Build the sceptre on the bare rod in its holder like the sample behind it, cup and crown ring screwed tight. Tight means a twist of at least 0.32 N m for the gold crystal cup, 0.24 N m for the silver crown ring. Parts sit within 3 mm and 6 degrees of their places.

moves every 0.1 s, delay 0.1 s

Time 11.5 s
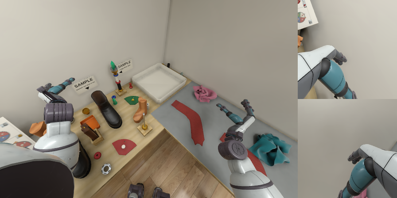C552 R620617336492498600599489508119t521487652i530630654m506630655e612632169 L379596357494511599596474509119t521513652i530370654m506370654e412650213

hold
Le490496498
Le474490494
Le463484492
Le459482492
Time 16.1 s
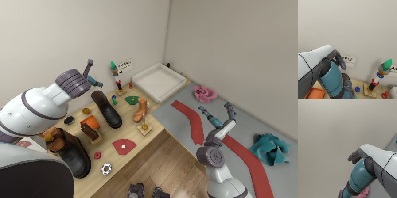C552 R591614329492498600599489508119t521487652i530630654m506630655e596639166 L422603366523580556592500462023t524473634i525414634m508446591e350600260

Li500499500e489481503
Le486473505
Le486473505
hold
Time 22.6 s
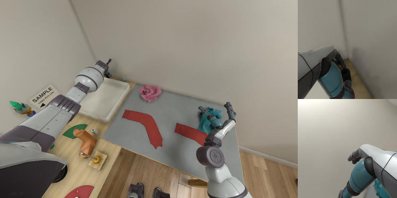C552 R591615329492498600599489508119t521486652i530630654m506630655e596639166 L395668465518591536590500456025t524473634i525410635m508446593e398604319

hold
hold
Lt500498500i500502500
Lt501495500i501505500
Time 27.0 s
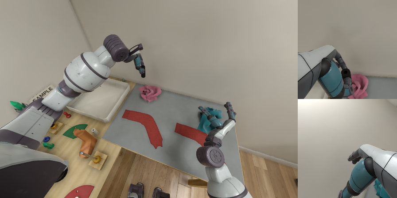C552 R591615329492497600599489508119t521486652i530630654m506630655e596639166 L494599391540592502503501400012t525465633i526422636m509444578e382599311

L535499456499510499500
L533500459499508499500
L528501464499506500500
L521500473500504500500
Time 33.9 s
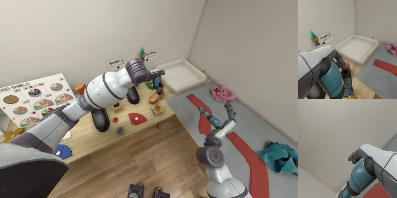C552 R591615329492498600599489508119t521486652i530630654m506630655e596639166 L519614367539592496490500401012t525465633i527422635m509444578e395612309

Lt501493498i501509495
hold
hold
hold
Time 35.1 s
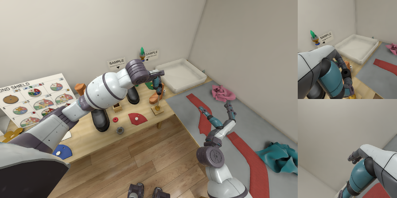C552 R591614329492498600599489508119t521486652i530630654m506630655e596639166 L519614367539592496490500401012t525465634i526422635m509444578e395613309

L501501501
hold
hold
L499500500
hold
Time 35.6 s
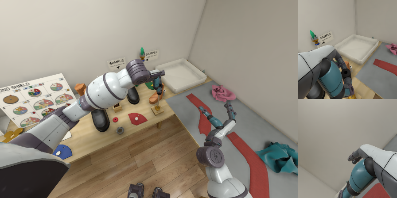C552 R591614329492498600599489508119t521486652i530630654m506630655e596639166 L519615367539592496490500401012t525465634i526422635m509444578e395613309

hold
L500502500
L500511500
L500521500
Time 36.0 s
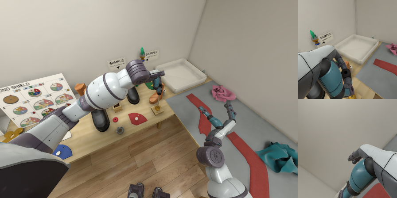C552 R591614329492498600599489508119t521486652i530630654m506630655e596639166 L519615367539592496490500401012t525465634i526422635m509444578e395613309

L500533499500500499500
L499539499500500498500
L499543499500500497500e492513478
L500543500e493512480
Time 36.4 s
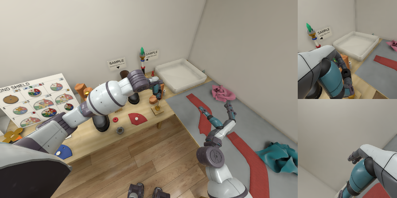C552 R591614329492498600599489508119t521486652i530630654m506630655e596639166 L519629367541591495489500401012t525465634i526422635m509444578e393617303

L500544500e496512482
L500543499e498512482
L500539499e499510484
L500534499e500509487
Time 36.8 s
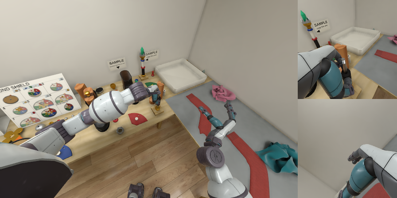C552 R591614329492498600599489508119t521486652i530630654m506630655e596639166 L519647367542591495489500401012t525465634i526422635m509444578e391622295

L500526499e500507490
L500517499
L500506500
hold
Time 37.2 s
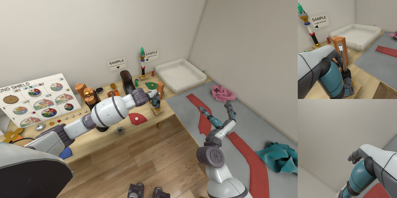C552 R591614329492497600599489508119t521486652i530630654m506630655e596639166 L519656367542591496489500401012t525465634i526422635m509444578e391625291

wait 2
Rm500499500
Ri497500500m500482500
Ri494500500m500450485
Ri493500499m502435457
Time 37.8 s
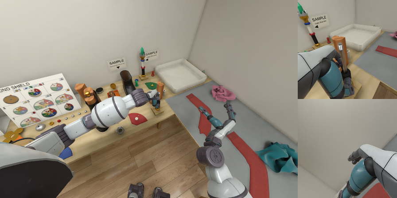C552 R591615329492498600599489508119t521486652i529630654m506625655e596639166 L519656367542591496490500401012t525465634i526422635m509444578e391625291

Rm503450444
Rm503478459
Ri499500500
Rm500499494
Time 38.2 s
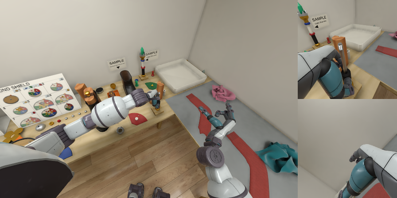C552 R591615329492498600599489508086t521486652i522630653m508556599e596639166 L519656367542591496490500401012t525465634i526422635m509444578e391625291

hold
hold
hold
L500500500
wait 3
Rt500501500i500493502 Lt499493498i501508497
Rt500504501i500489502 Lt500497499i501503499
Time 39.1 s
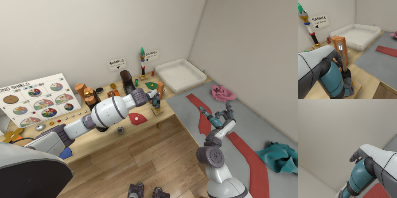C552 R591614329492498600599489508086t521486652i522629653m508555593e596639166 L519656367542591496490500401012t525465634i526422635m509444578e391625291

Rt500507501i500487501 Lt500501500i500500499
Rt500509501i500489500 Li500499500
Rt500510501i500490500 Lt500501500
Rt500510500i500491500 Lt500501500i500499500
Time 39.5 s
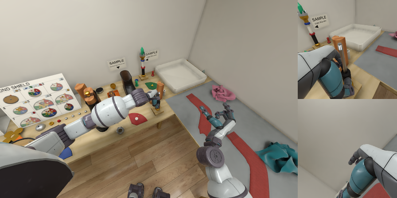C552 R591614329492498600599489508070t522494653i522614655m508555593e596639166 L519656367542591495490500401014t525466634i526420635m509444578e391625291

Rt500511500i500490495 Lt500503500i500498500
Rt500511500i501490489 Lt500507502i499493500m500501503
Rt500509498i502491485 Lt499504500m500502508
Rt501509492i501497492 Lt499500499m500502509
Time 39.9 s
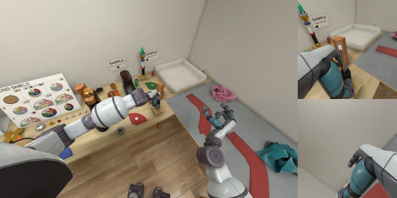C552 R591614329492498600599489508049t522507653i522599649m508555593e596639166 L519656367542591496490500401020t525470634i526417635m509444579e391625291

Rt502510484i501497493 Li500499500m499501509
Rt502510490i500499500 Lm499500506
Rt499508502i501492496m500500498 Lm500499504
Rt499499501i500500499m500499500
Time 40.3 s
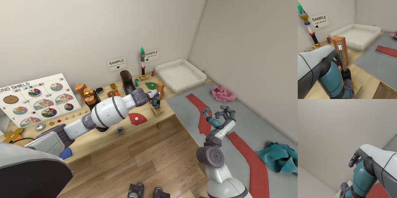C552 R591614329492498600599489508033t524521640i524594638m508555593e596639166 L519656367542591496490500401021t524471633i525413635m508446591e391625291

Rt500500495i500501500m500500501 Lm500500501
Rt501507492i501496498m500500498
Rt502514491i502488496m500499496
Rt500498497i499503500m500500501
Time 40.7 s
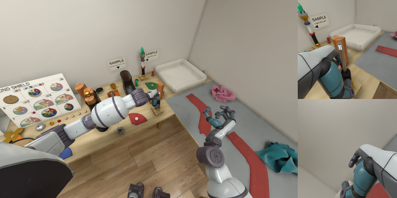C552 R591614329492498600599489508028t524525638i524591637m508554592e596639166 L519656367542591496490500401021t524470633i525413635m508446593e391625291

Ri499508502
hold
L499500500
L492496501
